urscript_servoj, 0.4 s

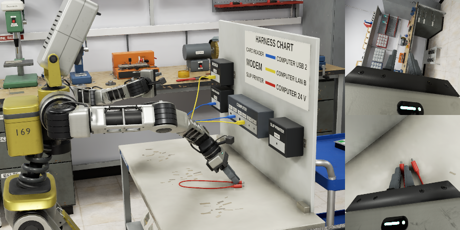R joints 90 8 -122 63 -118 60 -82, 639 -109 818, 56 -26 -79, -42 -91 0, 11. L joints 57 55 -54 125 -18 -112 -18, 488 383 1112, 63 77 0, 1 0 -100, 31. Torso joints 369. Base. Camera -10 -1727 1514, 25 94 -25, 96 -26 -4
servoj([1.5720, 0.1335, -2.1243, 1.1019, -2.0588, 1.0480, -1.4258]) # right
rq_move(230) # right
servoj([0.9972, 0.9651, -0.9396, 2.1771, -0.3079, -1.9514, -0.3104]) # left
rq_move(183) # left
set_torso([0.369])
set_base([0.000, 0.000, 0.0000])

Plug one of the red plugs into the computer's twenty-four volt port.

servoj([1.6450, 0.1633, -2.1002, 1.1778, -2.0253, 1.0997, -1.4387]) # right
rq_move(255) # right
